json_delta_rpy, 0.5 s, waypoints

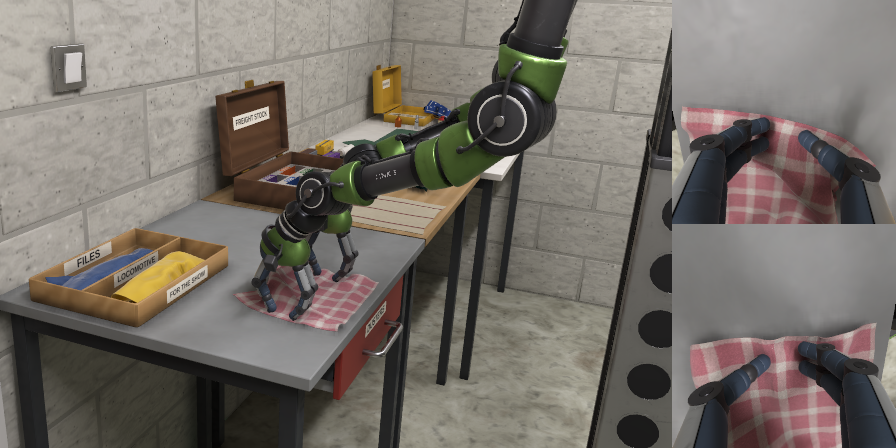R 490 -30 818, -1 0 -100, -100 2 1, 30, tips 0 -24 146, 12 24 147, -12 23 147. L 496 164 818, -1 -1 -100, 100 2 -1, 31, tips 0 24 146, 12 -23 147, -12 -23 146. Base. Camera 12 1216 1381, 33 -89 -33, -93 -37 5

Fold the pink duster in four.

{"right": {"position": {"x": 1.3, "y": -2.1, "z": -1.7}, "rotation": {"roll": -0.1, "pitch": 0.1, "yaw": 0.1}, "grip": 0.26, "thumb": {"thumb_x": 0.0, "thumb_y": -3.0, "thumb_z": 0.2}, "index": {"index_x": 0.0, "index_y": -0.2, "index_z": 0.3}, "middle": {"middle_x": 0.0, "middle_y": 0.5, "middle_z": 0.2}}, "left": {"position": {"x": -1.2, "y": 2.5, "z": -1.7}, "rotation": {"roll": 0.6, "pitch": 0.1, "yaw": 0.0}, "grip": 0.25, "thumb": {"thumb_x": 0.0, "thumb_y": 0.8, "thumb_z": -0.4}, "index": {"index_x": 0.0, "index_y": -0.1, "index_z": 0.2}, "middle": {"middle_x": 0.0, "middle_y": 0.4, "middle_z": 0.1}}, "base": {"forward": -0.1, "left": 0.0, "turn_left": 0.0}}
